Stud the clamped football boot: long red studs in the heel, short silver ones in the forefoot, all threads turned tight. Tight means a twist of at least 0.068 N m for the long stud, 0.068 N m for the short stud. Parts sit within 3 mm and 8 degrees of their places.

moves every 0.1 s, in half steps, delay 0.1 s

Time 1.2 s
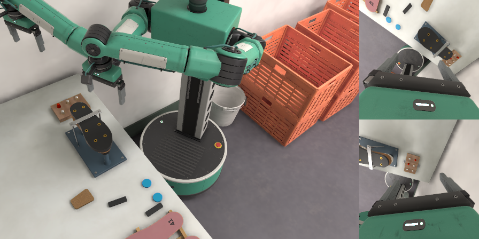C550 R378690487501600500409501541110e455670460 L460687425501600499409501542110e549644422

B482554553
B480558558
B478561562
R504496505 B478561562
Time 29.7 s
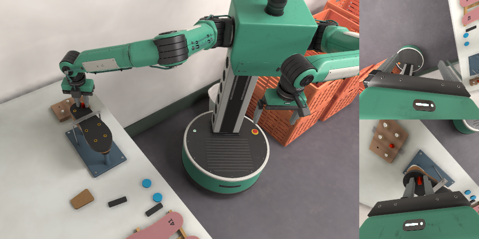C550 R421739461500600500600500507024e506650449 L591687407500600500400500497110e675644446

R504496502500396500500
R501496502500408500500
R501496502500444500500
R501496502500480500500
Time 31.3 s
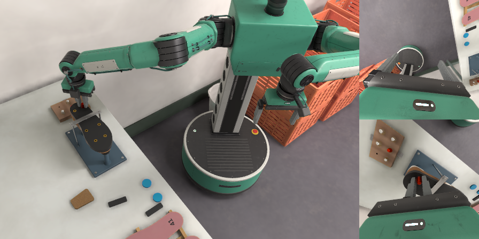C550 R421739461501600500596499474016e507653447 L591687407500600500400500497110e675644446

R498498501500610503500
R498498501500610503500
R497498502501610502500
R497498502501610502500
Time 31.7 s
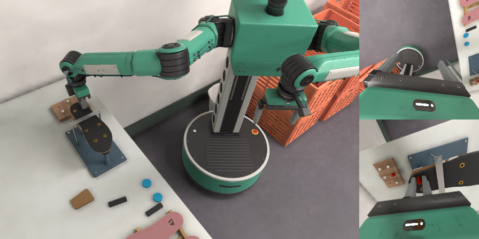C550 R422739460501600500545499411016e509660444 L591687407500600500400500497110e675644446

R497498502501610502500
R498498504501610502500
R498498504501610502500
R498498504501612502500
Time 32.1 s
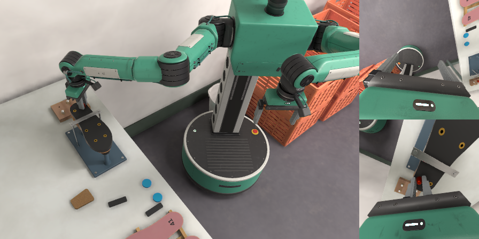C550 R422739460501600500465500406016e509666442 L591687407500600500400500497110e675644446

R498498504501610502500
R499498506501610502500
R499498506501612502500
R499498506501612502500
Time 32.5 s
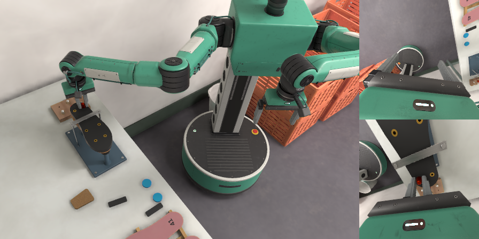C550 R421739460500600500407500464016e510671440 L591687407500600500400500497110e675644446

R499498506500610500500
R499498506500608500500
R501498507502608499500
R502498506502604499500
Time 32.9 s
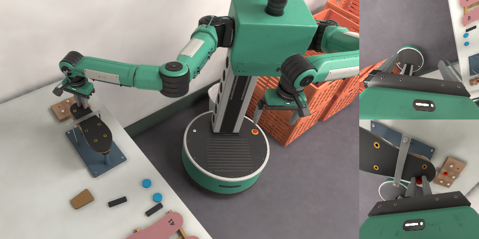C550 R421740460500600499411500545016e510675439 L591687407500600500400500497110e675644446

R502498506500592500500
R502498506500560500500
R502498506500522500510
R502498506500480500508
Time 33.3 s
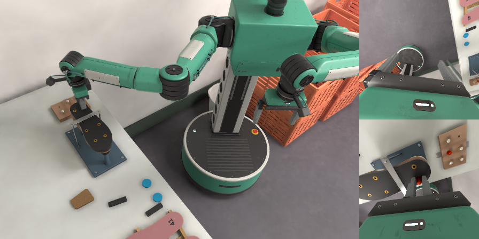C550 R421740460500600499456500590016e511677439 L591687407501600500400500497110e675644446

R502498503501444502500
R501498502501416502500
R503498500500398500500
R501496502500390500500e494482505
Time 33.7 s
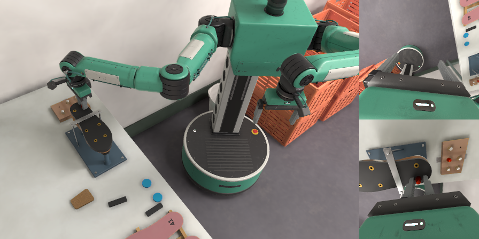C550 R421740461500600500427500569024e511676439 L591687407500600500400500497110e675644446

R501496502500390500500
R502496503500392500500
R502498503501390502500
R502498503501390502500
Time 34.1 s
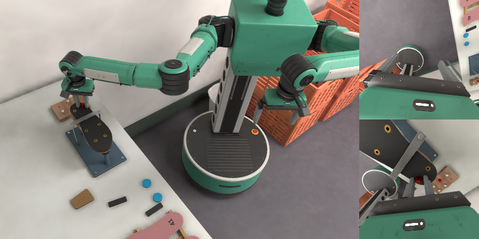C550 R421740461500600500400500493024e510672440 L591687407500600500400500497110e675644446

R501496502500390500500
R501496502500390500500
R502498503500390500500
R502498503500390500500
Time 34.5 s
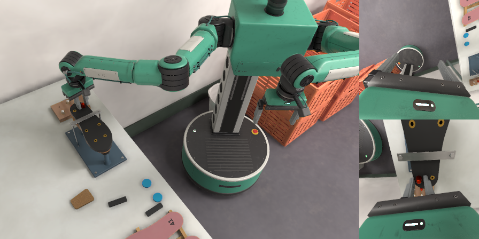C550 R421740461500600500439500421024e510668441 L591687407500600500400500497110e675644446

R502496503500390500500e499472508
R501496502498390501500
R502496503498390501500
R502496503500390500500
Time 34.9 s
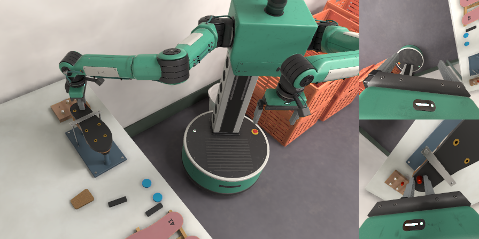C550 R421740461500600500518500402024e509662443 L591687407500600500400500497110e675644446

R501498502500390500500
R501498502500390500500
R501496502500390500500
R504496502500390500500
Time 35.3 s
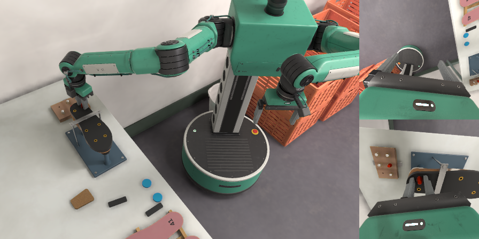C550 R421739461500600500585500447024e508656446 L591687407500600500400500497110e675644446

R502496503500388500500
R502496503500388500500
R501498502499392498500
R501498502499396498500
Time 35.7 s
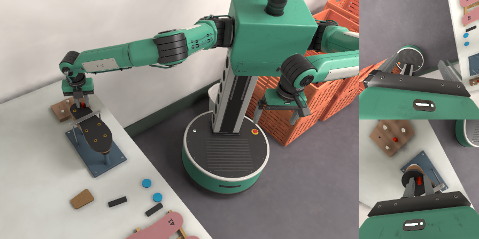C550 R421739461500600500596500529024e506649450 L591687407500600500400500497110e675644446

R501496502498406501500
R502496503498444501500
R502496503500482500500
hold
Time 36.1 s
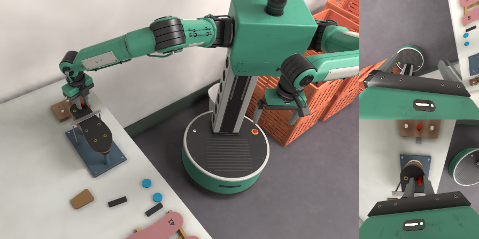C550 R421739461500600500560500580024e503642455 L591687407500600500400500497110e675644446

hold
R502498503500526500486
R502498503500556500500
R502498503500582500500
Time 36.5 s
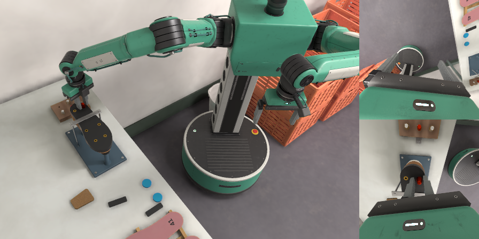C550 R421739461500600500565500576017e504643454 L591687407501600500400500497110e675644446

R501498502500600500500
R501498502501606502493
R501498502501608502500
R501498502500612500500
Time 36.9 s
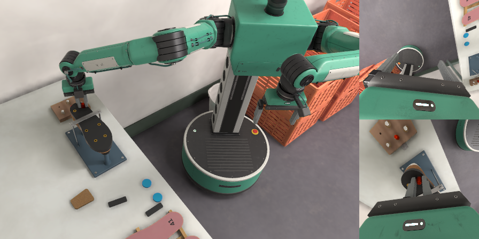C550 R421739461500600500599500516016e506650449 L591687407500600500400500497110e675644446

R498498501500612500500
R498498501501610502500
R498498501501608502500
R498498501501610502500
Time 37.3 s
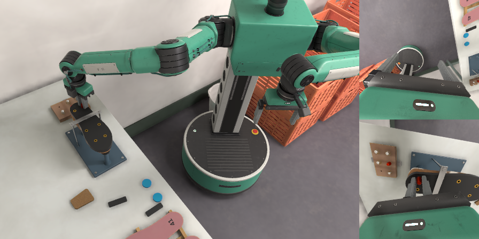C550 R422739461501600500577499437016e508657445 L591687407500600500400500497110e675644446

R497498502501610502500
R497498502500610503500
R497498502500610503500
R498498504501610502500
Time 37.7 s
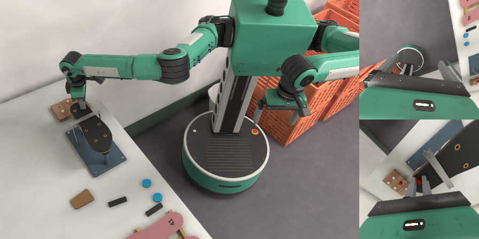C550 R422739460501600500505500400016e509664442 L591687407500600500400500497110e675644446

R497498505501610502500
R497498505501610502500
R498498507501610502500
R498498507501610502500
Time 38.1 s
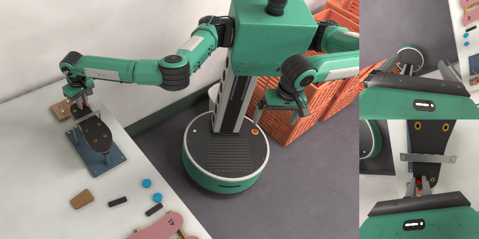C550 R422740460501600500429500429016e510669441 L591687407500600500400500497110e675644446

R499498506501610502500
R499498506503612500500
R501498507502610499500
R501498507500598500500
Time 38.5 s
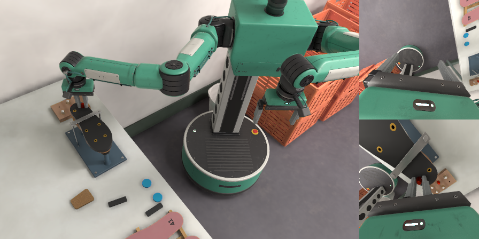C550 R421740460500600500400500505016e510673440 L591687407500600500400500497110e675644446

R501498507500586500500
R501498504501570502500
R501498504501556502500
R501498504500540500500
